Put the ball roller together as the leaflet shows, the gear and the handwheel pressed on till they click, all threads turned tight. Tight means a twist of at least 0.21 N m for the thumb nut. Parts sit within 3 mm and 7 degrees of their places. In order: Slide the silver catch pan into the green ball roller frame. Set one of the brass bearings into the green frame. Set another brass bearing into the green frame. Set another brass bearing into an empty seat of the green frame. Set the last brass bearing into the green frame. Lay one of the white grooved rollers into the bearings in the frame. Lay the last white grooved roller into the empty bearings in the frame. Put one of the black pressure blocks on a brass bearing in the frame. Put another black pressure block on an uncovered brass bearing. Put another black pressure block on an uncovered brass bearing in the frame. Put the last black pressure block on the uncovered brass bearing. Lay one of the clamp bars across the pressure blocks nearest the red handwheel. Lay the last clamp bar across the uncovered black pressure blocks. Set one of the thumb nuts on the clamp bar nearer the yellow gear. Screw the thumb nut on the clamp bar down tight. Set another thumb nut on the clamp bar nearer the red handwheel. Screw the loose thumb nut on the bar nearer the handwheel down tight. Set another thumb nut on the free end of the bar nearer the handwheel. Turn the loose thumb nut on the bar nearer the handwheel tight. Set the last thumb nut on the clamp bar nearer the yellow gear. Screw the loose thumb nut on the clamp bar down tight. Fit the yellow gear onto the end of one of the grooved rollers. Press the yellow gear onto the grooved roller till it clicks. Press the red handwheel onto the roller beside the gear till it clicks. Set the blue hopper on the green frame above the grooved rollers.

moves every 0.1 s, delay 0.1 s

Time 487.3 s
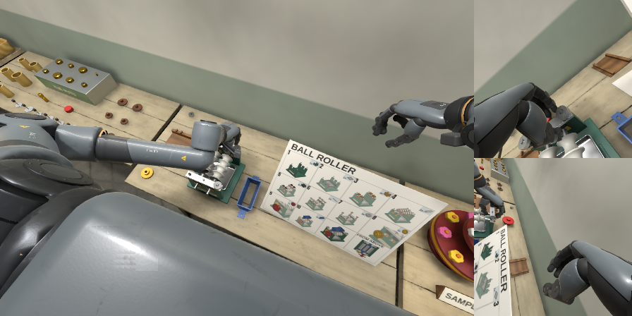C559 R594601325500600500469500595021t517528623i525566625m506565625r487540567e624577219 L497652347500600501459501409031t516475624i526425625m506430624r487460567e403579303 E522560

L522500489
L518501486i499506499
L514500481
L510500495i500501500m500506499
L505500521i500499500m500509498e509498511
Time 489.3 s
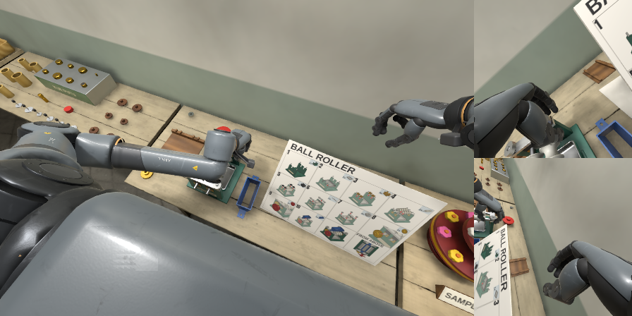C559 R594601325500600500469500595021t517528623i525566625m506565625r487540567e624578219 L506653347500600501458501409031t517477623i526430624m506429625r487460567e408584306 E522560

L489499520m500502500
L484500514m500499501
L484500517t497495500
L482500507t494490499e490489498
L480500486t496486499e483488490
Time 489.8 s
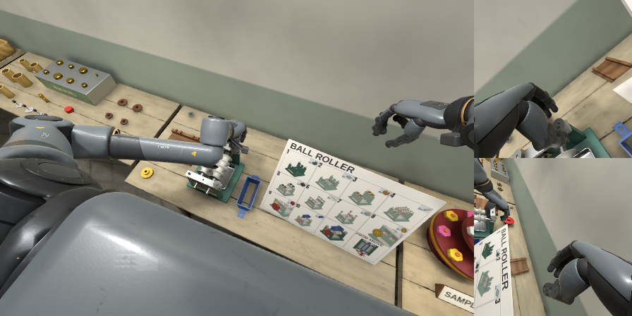C559 R594600325500600500469500595021t517528623i525566625m506565625r487540567e624577219 L499652353500600501459501409036t517482624i526429624m506430625r487460567e405579306 E522560

L490502477t499492499e488496489
L507500484t501499500e502506498
L518499490t501502500
L523500489
L519500486i499507499
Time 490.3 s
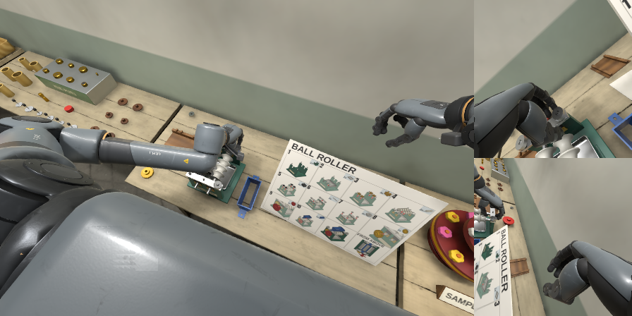C559 R594600325500600500469500595021t517528623i525566625m506565625r487540567e624577219 L500652346500600501459501409032t516476623i526425625m506429625r487460567e405582304 E522560

L514500481i500503500
L509500495m500506498
L505501521i500499500m500508497
L497500530i500499500m500507498
L488500520m500502500e495488503
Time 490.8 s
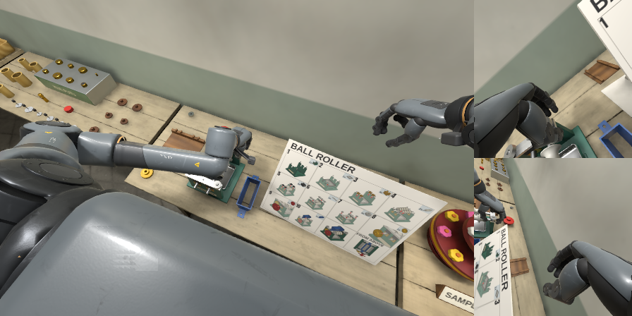C559 R594600325500600500469500595021t517528623i525566625m506565625r487540567e624577219 L506652348500600501458501409030t516477623i526430625m506430624r487460567e408584306 E522560

L484500514m500499501
L484500518
L482500512t494491499
L482499497t496487499
L487501488t499493499
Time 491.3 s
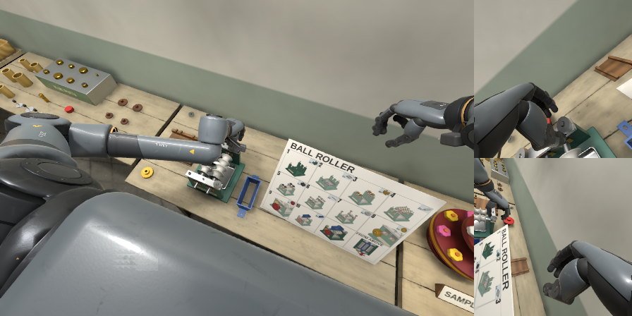C560 R594601325500600500469500595021t517528623i525566625m506565625r487540567e624577218 L497652352500600500459501409031t516477624i526429625m506430625r487460567e403578304 E522560

L494500491t501499500
Lt502502500
hold
hold
L506500497500496500500
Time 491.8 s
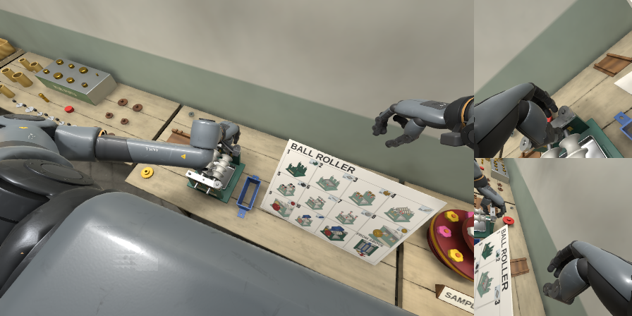C559 R594601325500600500469500595021t517528623i525566625m506565625r487540567e624577219 L495652350500600501458501409031t517477623i526429625m506430625r487460567e401578303 E522560

L517500489500491500500
L517499488500489500500
L509499493500488500500
L502500498500491500500e507507502
L499501500500496500500i500501500
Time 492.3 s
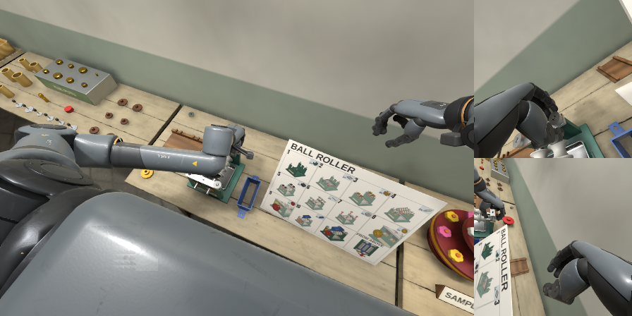C559 R594601325500600500469500595021t517528623i525566625m506565625r487540567e623577219 L501652347500600500476501403032t517477623i526429625m506429625r487460567e407586303 E522560

hold
hold
Lt500498500m500502500
Lt500494499i500504499m500503499r500500499
Lt501487498i499507499m500507498r500500497
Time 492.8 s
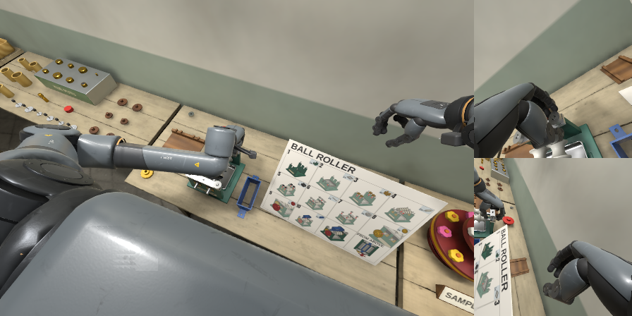C559 R594600325500600500469500595021t517528623i525566625m506565625r487540567e624577219 L501652347500600500477501403031t517476623i526428625m506430625r487460567e407586303 E522560

Lt501481495i499511498m500510497
Lt502481494i499512497m500510496r500500497
Lt504471487i499518494m500515493r500500497
Lt505465482i498522492m500518491r500500497
Lt505464482i498524492m500520492r500500497
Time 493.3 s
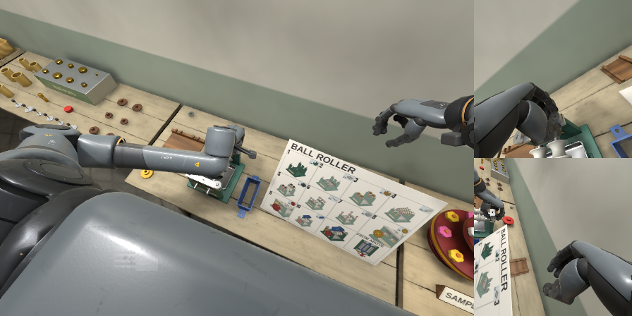C559 R594600325500600500469500595021t517528623i525566625m506565625r487540567e624577219 L501652347500600500477500403018t517467622i526431624m506434623r487460562e407586303 E522560

Lr500500497
Li498525492
Lr500499498
Lt504474489i499518495m500513495
Lt501492498i500505499m500504499r500500501
Lt500501500i500499500m500499500
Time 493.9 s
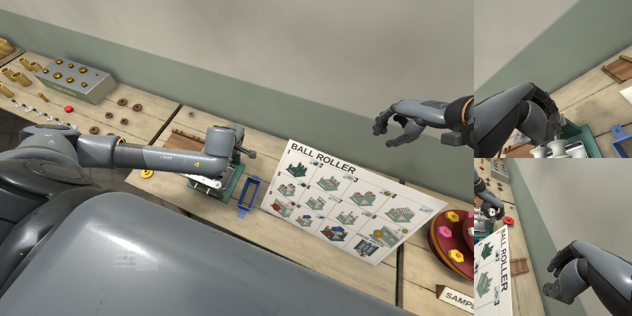C559 R594600325500600500469500595021t517528623i525566625m506565625r487540567e624577219 L501652347500600501477501403019t517468622i526430625m506435624r487459559e407586303 E522560

Lt500501500i500499500m500499500
Lt500501499i500498499m500499499
Lt500502499i500498499m500499499
Lt500502500
Li500499500m500499500
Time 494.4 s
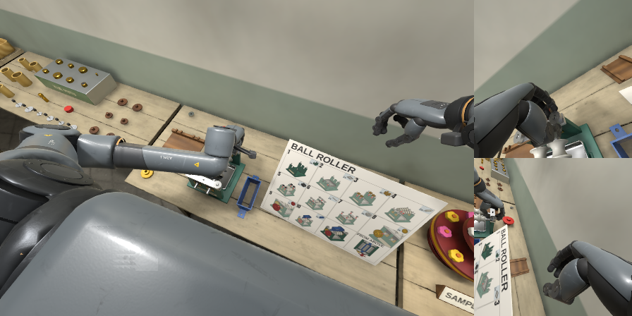C559 R594600325500600500469500595021t517528623i525566625m506565625r487540567e624577219 L501652347500600500477500403026t517471622i526427624m506432624r487459560e407586303 E522560

L501500500
L503500503
L504500505t500504502i500502501m500498501r500500507
L502499504i500504500
Li500505500r500500506
Lt501496499i500501499m500502499r500500501
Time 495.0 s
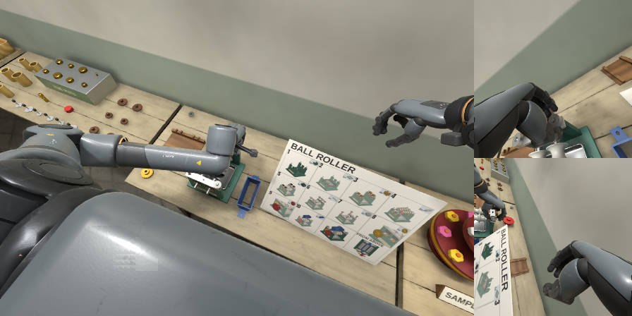C559 R594600325500600500469500595021t517528623i525566625m506565625r487540567e624577219 L502652348500600500477500403030t516476624i526430625m506429625r487460566e408586304 E522560

Lt500499500i500503500m500504500r500500501
Li500504500m500505500
Li500503501
Li500504500m500505500
Li500505500m500505500
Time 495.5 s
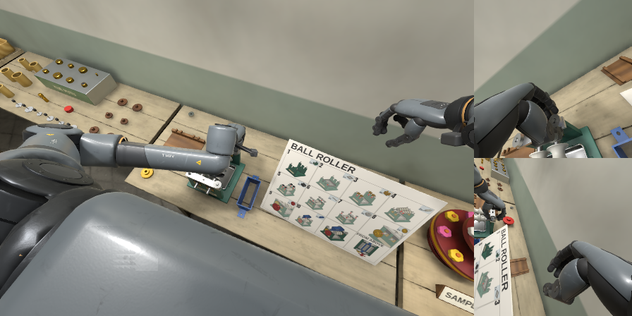C559 R594600325500600500469500595021t517528623i525566625m506565625r487540567e624577219 L502652348500600500477501403025t516476624i525434625m506434625r487460567e408586304 E522560

Li499506500m500505500
Lt500497500i500501500m500501500
Lt502479494i499508497m500508496r500500498
Lt504463485i499516493m500515492r500500497
Lt506454477i498522490m500521488
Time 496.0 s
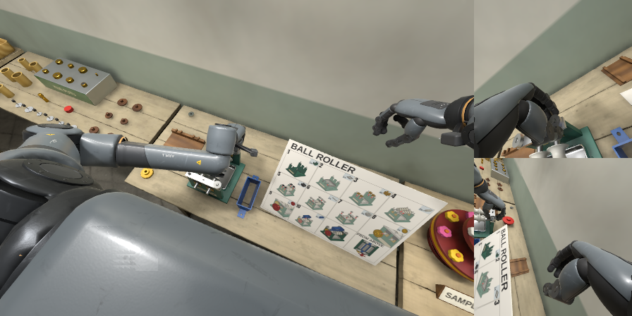C559 R594600325500600500469500595021t517528623i525566625m506565625r487540567e624577219 L501652348500600500476500403019t516473624i525437624m506437624r487459565e408586304 E522560

Lt507457479m500521489r500500497
L500500501t508457479i498522491m500522489r500500497
Lr500500497
Lt508457478r500500497
hold
L500500501500501500500r500500497
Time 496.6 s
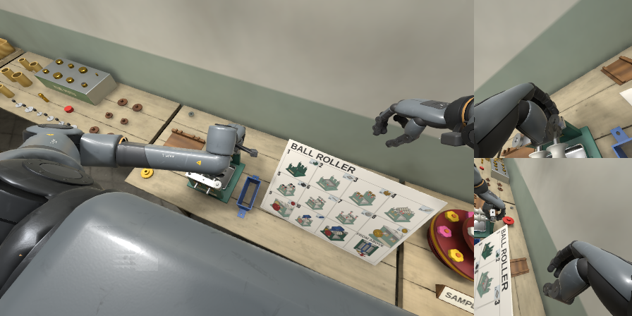C559 R594600325500600500469500595021t517528623i525566625m506565625r487540567e624577219 L502652348500600500476500403018t515472623i525438624m506438624r487459561e408586304 E522560

L500500501500506500500
L500500501500511500500
L499500501500513500500t508457478r500499498
L500500500500513500500
L500500500500512500500
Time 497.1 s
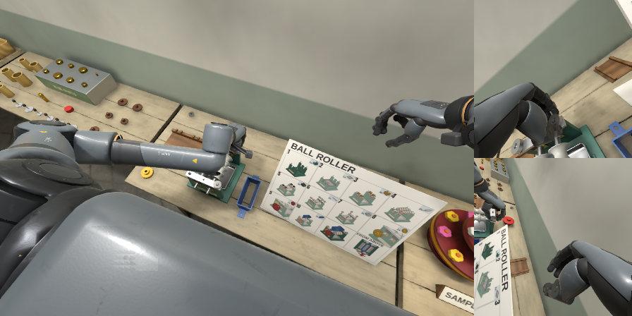C559 R594600325500600500469500595021t517528623i525566625m506565625r487540567e624577219 L501652348500600501461501408018t518472623i525437624m506438624r487459557e406582304 E522560

L500500500500510500500i498523490r500498499
L501500500500509500500
L501500500500508500500
L501500500500508500500t501458479i498524490
L501500499500508500500
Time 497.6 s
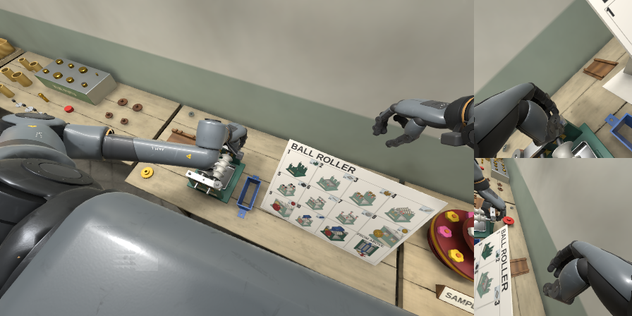C559 R594600325500600500469500595021t517528623i525566625m506565625r487540567e624577219 L501652348500600501445501417017t521471623i525437625m506440624r486457556e404578305 E522560

L501500499500509500500
L501500499500509500500
L501500499500506500500
L501500499500504500500t498458479m500518490
L501500499500504500500
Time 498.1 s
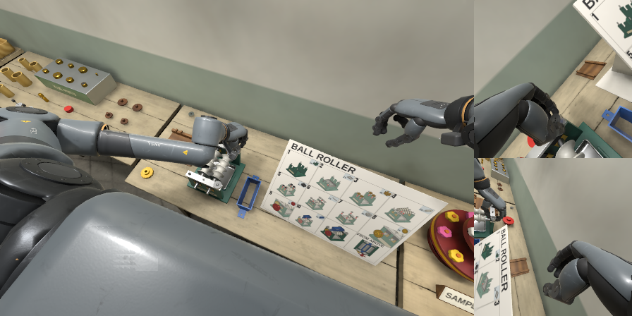C559 R594600325500600500469500595021t517528623i525566625m506565625r487540567e624577219 L501652348500600501436501423017t522471623i525437625m506440624r486457556e403575305 E522560

L501500499500504500500
L501500499500504500500
L501500499500504500500t497458479
L501500499500504500500
Lt496458479
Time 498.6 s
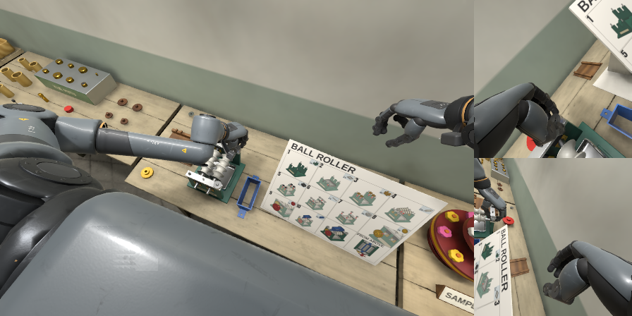C559 R594600325500600500469500595021t517528623i525566625m506565625r487540567e624577219 L501652348501600501432501427017t522471623i525437625m506440624r486457556e403574306 E522560

L501500499500503500500
L501500499500504500500
L501500499500504500500
L501500499500505501500t497458479
L501500499500507501500
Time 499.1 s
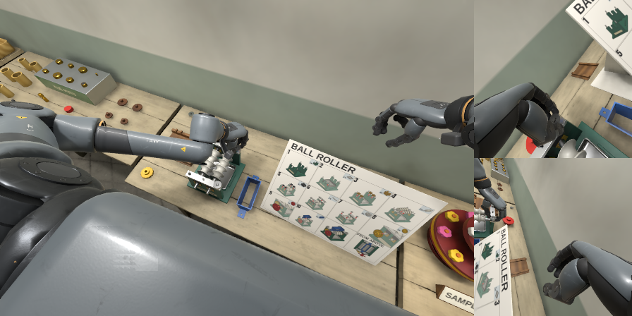C559 R594600325500600500469500595021t517528623i525566625m506565625r487540567e624577219 L501652348500600501428501430017t520471623i525436625m506440624r486457556e402573306 E522560

L501500499500508500500
L500500499500506500500
L500500499500505500500t497458479
L501500499500504500500
L500500500500499500500
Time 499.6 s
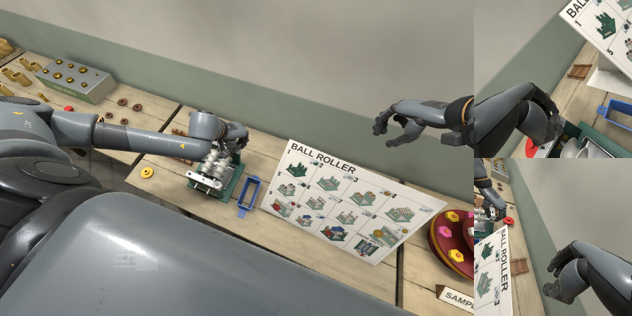C559 R594600325500600500469500595021t517528623i525566625m506565625r487540567e624577219 L501652348500600501423501437017t517471623i525436625m506439624r486457556e402571307 E522560

hold
hold
hold
hold
L500500498500500500500t513468485i498525489
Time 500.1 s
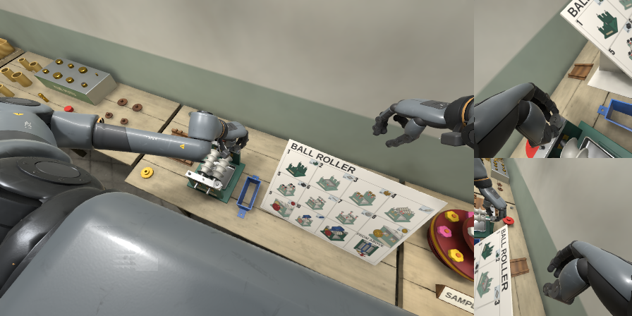C560 R594600325500600500469500595021t517528623i525566625m506565625r487540567e624577218 L501652349501600502424502435000t504453616i525439624m506444622r486457556e402571307 E522560

Lt515481490i498522491m500518491
hold
R497498498 L495500495t515480490i498520491m500520490
Lt514479488i498521490m500522488
Li498522490
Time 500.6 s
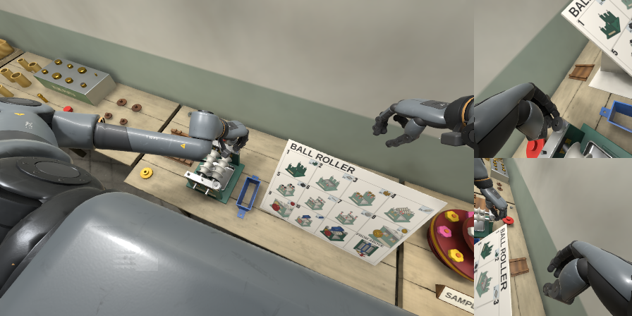C560 R594601325500600500469500595021t517528623i525566625m506565625r487540567e624577218 L502652349501600502424502435000t507448615i524443624m506442624r486457556e402572306 E522560

Lt512479488m500523487
L495501496t511484491i499518492m500518490r500501501
Lt511503501i500504497m500504496r500501505
Lt506524506i501489500m500490500r500503509
R498499498 Lt505531507i501485501m500486501r500501507
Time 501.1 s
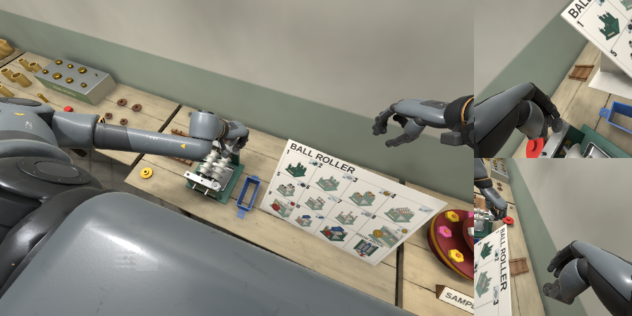C560 R593601325500600500469500595021t517528623i525566625m506565625r487540567e623577219 L501652349501600502424502435000t509448615i524444624m506441625r487458559e401572306 E522560

L497502495t503536507i501484501r500501505
Lt503539508i501492501m500493501r500500503
Lt505540508m500498500
Lt508535505i500501500
L495509497498495501500t508531504m500501499
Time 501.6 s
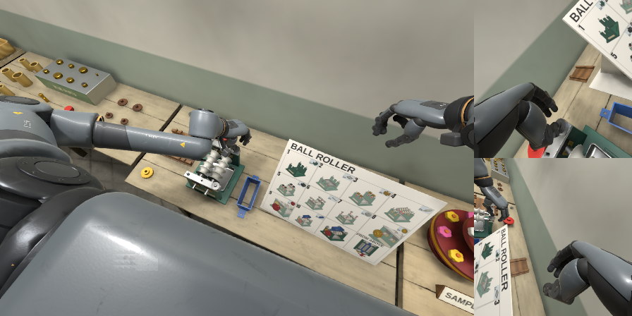C559 R594601325500600500469500595021t517528623i525566625m506565625r487540567e623578219 L502650350501600503424503435024t516468619i526429625m506428626r487459566e402571308 E522560

L495509494497488501500t507529504
L496509492497483500500t506526504
L497509491498481500500t505524504
L497510491498481500500t504524503
L498511491498481500500
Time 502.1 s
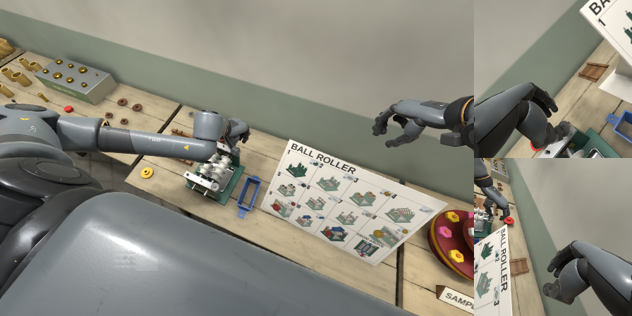C560 R594601325500600500469500595021t517528623i525566625m506565625r487540567e624577219 L502649350500600501442501418028t518474623i526429625m506429625r487459566e404577305 E522560

L498511491499481500500t504525502
L499511491499481500500t505525501
R501499499 L500511491499481500500t505525501e511520496
L501512491499481500500t506525501e512519497
L502512491499486500500
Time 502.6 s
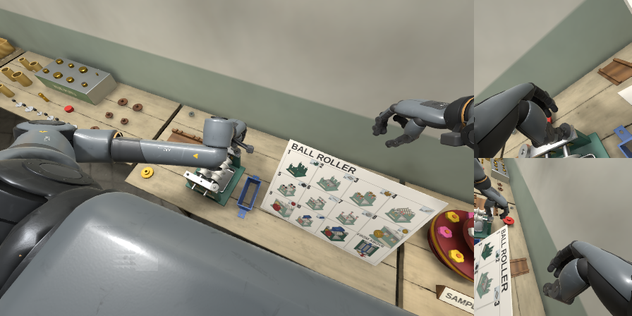C559 R594600325500600500469500595021t517528623i525566625m506565625r487540567e624577219 L502649350500600501473501404031t516477624i526429625m506429625r487459566e409585304 E522560

Lt507522501m500501500
Lt503506500
L502513491499499499500t503493498i500504499m500505498r500500499
Lt504483496i499509498m500509497r500500497
Lt506475493i499513497m500513495
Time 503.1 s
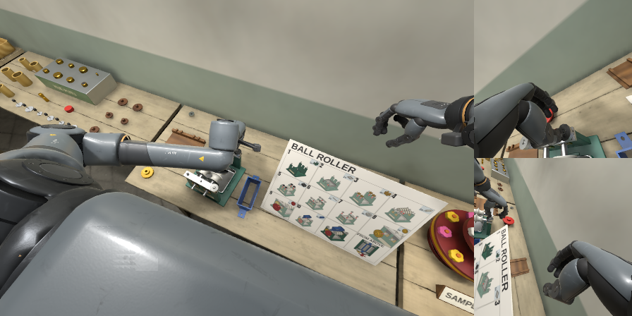C559 R594600325500600500469500595021t517528623i525566625m506565625r487540567e624577220 L502650349500600499482499402022t513472621i525433624m506434623r487459565e410587305 E522560

L500511499t506477493i499511497m500511496r500500497
R501502504 L500510503t505507503i500495502m500496503r500500503
Lt504506504i500496503m500497504
Lt503505504i500497503m500498504
Lt503500502i500503501m500503501r500500501
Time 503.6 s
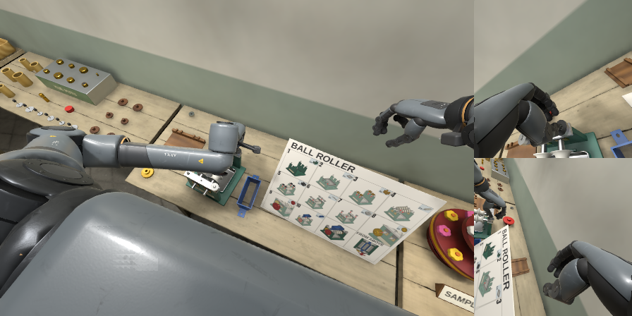C559 R594600325500600501469500595021t517528623i525566625m506565625r487540567e624577220 L502650349501600500482500402015t513468622i525436625m506438624r487459566e410587305 E522560

Lt504497501i499505500m500505500
Lt504496501i499506500m500506500
Lt504496501i499506500m500505500
Lt503496501i499506500m500505500
Lt503495500i499506499m500504499
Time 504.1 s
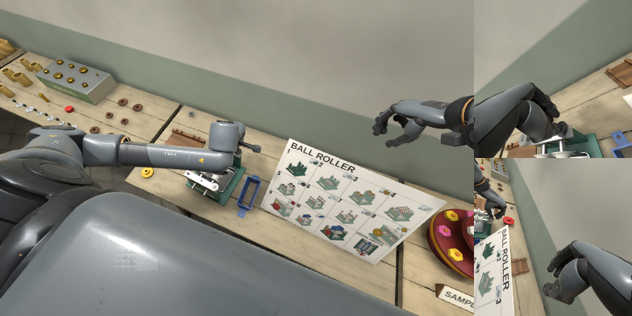C559 R594600326500600501469500595021t517528623i525566625m506565625r487540567e624577220 L502649349501600500482500402005t513466624i524444625m506445625r487459567e410587305 E522560

Lt503493500m500503500
L498512501500499501500t504492500
Lt504492498i500502499m500502499
Lt506478492i499510497m500509495r500500498
Lt508465483i499516493m500515491r500500497
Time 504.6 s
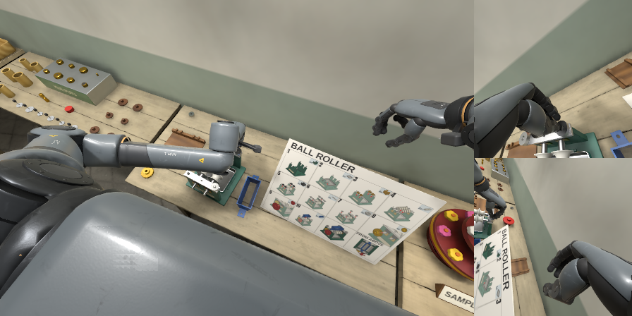C559 R594600326500600501469500595021t517528623i525566625m506565625r487540567e624578220 L502649349500600500482500402000t513462624i524451624m506450624r487459567e410587305 E522560

Lt510455473i498520489m500519487r500500497
L499512504r500500497
Lt511459474m500516489r500500497
L498511505500500500500i499514491r500500497
L498511504500505500500t510466480i499511494m500513492r500500497
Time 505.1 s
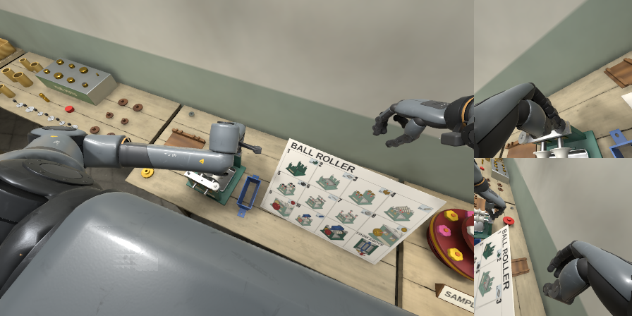C559 R594600326500600501469499595021t517528623i525566625m506565625r487540567e624577220 L502650348500600500482500402000t513459622i523456622m506452623r487459562e410587305 E522560

L499511504500510500500t509473485i499507496m500509494r500500497
L499511504500513501500t508481490i500503498m500506497
L498511503500513501500t510469481i499511494m500512492r500499497
L498510503500511500500t511463475i499516492m500515490
L498510503500509500500t510464475i499515491r500499498
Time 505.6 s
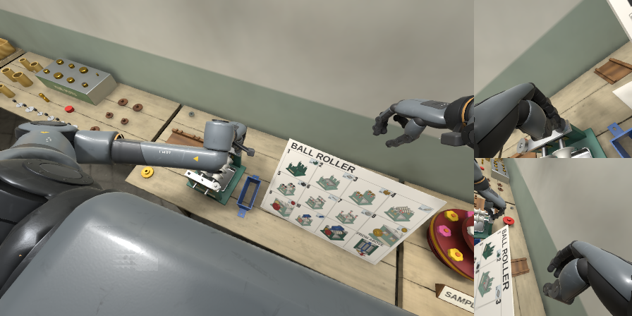C559 R594600325500600501469500595021t517528623i525566625m506565625r487540567e624577220 L502650348500600500463500407000t514459621i523454622m506452622r487459558e406582305 E522560

L498510503499508500500t510463476i499516491r500499499
L498510502499508501500t510465478i499515492r500499499
L498509501500508501500t509468482i499513494m500513492r500499500
L497510501500508501500t508471486i499511495m500512494r500500501
L497510501499508501500t507475489i499508496m500510495
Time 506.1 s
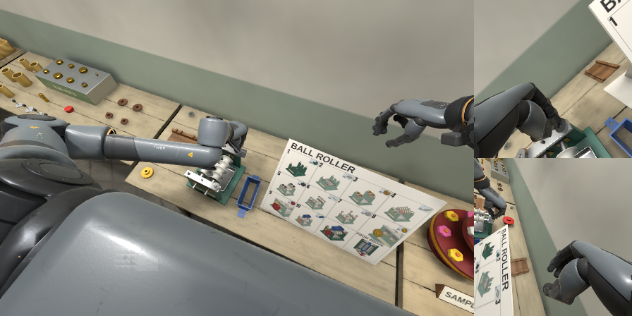C559 R594600325500600500469500595021t517528623i525566625m506565625r487540567e624577219 L502650348501600500448501414000t514458621i523456622m506452622r486457556e404579305 E522560

L497510501499508501500t506479492i500506497m500508496r500501502
L497510501499507501500t505483494i500503498m500506497r500501502
L496511501499507501500t506482493i500504497m500507496r500501502
L496511501500508501500t506481493i500506497m500508496r500500502
L497511501500508501500t505480492m500509495
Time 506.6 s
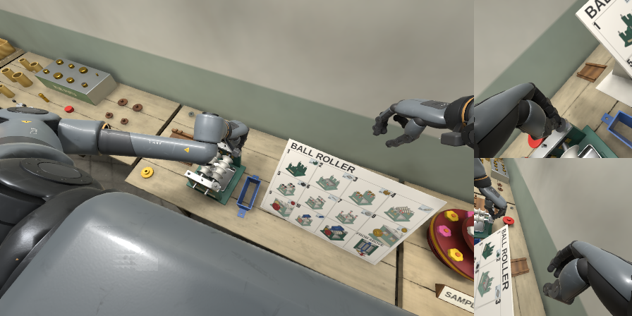C559 R594600325500600501469500595021t517528623i525566625m506565625r487540567e624577220 L502650348500600500435501424000t514457622i524452623m506450623r487459559e403575307 E522560

L497511502499508501500t505479492i499509497m500510495
L496511502499508501500t506478491i499509496
L496511502499507500500t506477490i499510495m500511494e499494502
L496512502499507500500t506477489
L496512502499508501500t506476489i499511495m500512493
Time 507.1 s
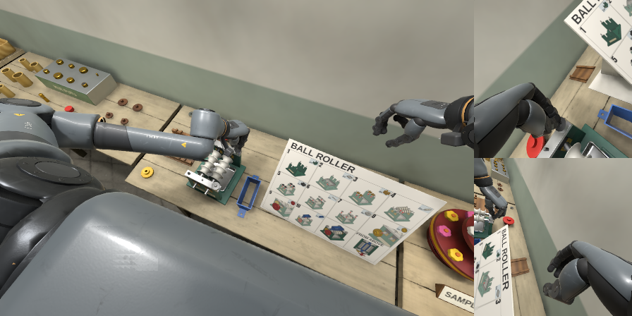C559 R594600325500600501469500595021t517528623i525566625m506565625r487540567e624577220 L502649348501600500424501435000t514457622i524452623m506450624r487458560e402571308 E522560

L496512502499508501500t506475488r500500499
L496512502499507501500i499512494
L496512502500507501500t505479491i499511496m500511494
L496512501500508501500t505484494i499508497m500509496
L496512501499508501500t504489496i500505498m500507497r500500501
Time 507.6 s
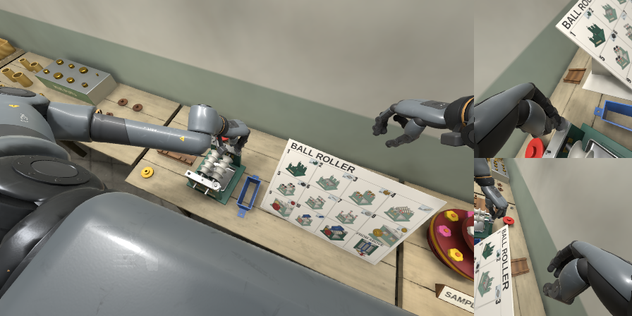C559 R594600325500600501469500595021t517528623i525566625m506565625r487540567e624577220 L503649348501600501415501447000t514456622i524453624m506450624r487458559e402567310 E522560

L495512502499508501500t504495499i500500499m500503499r500501502
L495512502499508501500
L495512502499507501500t504492498i500501499m500504498r500501502
L494513501499507502500i500501499
L494513501499508501500i500501499
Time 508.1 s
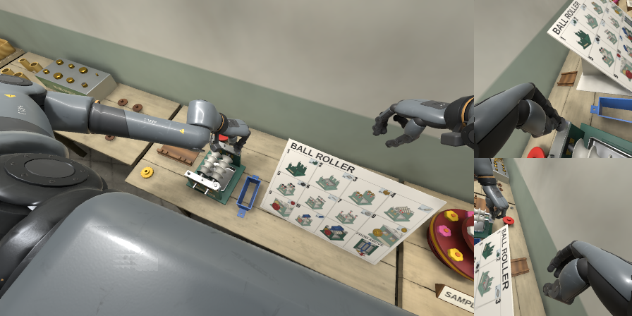C559 R594600325500600501469500595021t517528623i525566625m506565625r487540567e624577220 L503649348501600500409501459000t514457623i524453624m506449624r487459562e404562313 E522560

L494513502499508501500i500501499
L495513502499507501500i500502499
L495513502499507501500t504491497
hold
L494513502499501501500t504490497
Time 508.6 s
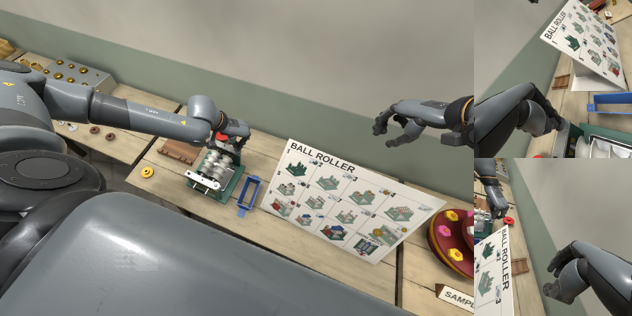C559 R594600325500600501469500595021t517528623i525566625m506565625r487540567e624577220 L503649348501600500404501473000t514457623i524452624m506449624r487459562e406558316 E522560

Lt504489496i500503498m500506497
hold
L495512502t504488496i500504498
L495508502t504486495i500505497m500507496
L495503501
L495497501i500504497
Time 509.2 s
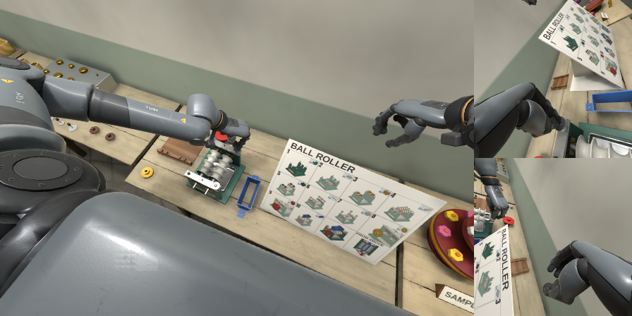C559 R594600325500600500469500595021t517528623i525566625m506565625r487540567e624577219 L502649348500600500404500473000t514457623i523453624m506449624r487459562e405557315 E522560

L496492501i500502499
L499492500t504494498i500495501m500500499r500500501
Lt503509500i501485501m500488500r500500503
Lt503520501i502476501m500484500r500500504
Lt502521501i502479500m500483501r500500504
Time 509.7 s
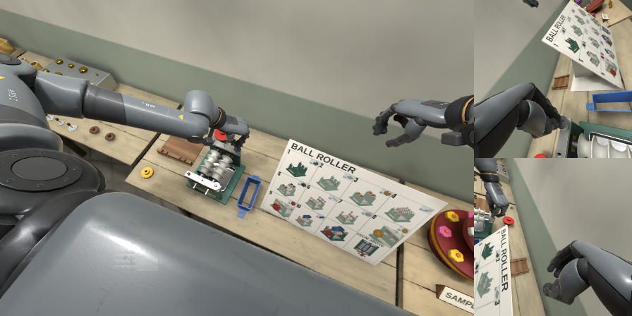C559 R594600325500600500469500595021t517528623i525566625m506565625r487540567e624577219 L501646348500600500404500473007t516464623i524442625m506440624r487460565e404555315 E522560

Li501486500m500488501
hold
Lm500497500
hold
hold
